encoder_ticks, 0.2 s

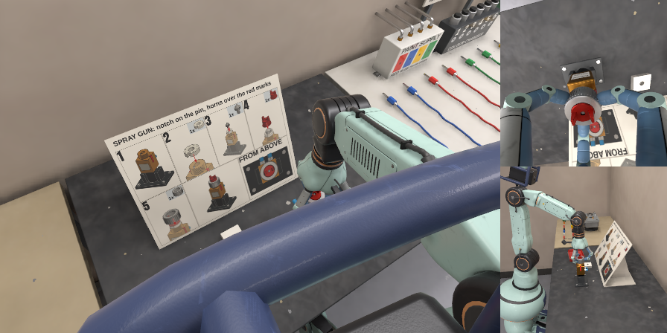R joints 23 -16 121 5 65 -67, 275 -105 148, 0 1 -100, 74 67 0, 43, tips 0 -30 134, 26 14 132, -25 14 132. Torso joints 143. Camera 89 232 772, 44 -37 -82, -61 -79 2
2307,1864,3428,2107,2783,1289,43,0,-30,134,26,14,132,-25,14,132,143

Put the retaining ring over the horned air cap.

2305,1867,3438,2108,2769,1290,28,0,-14,126,3,2,119,-3,2,118,143
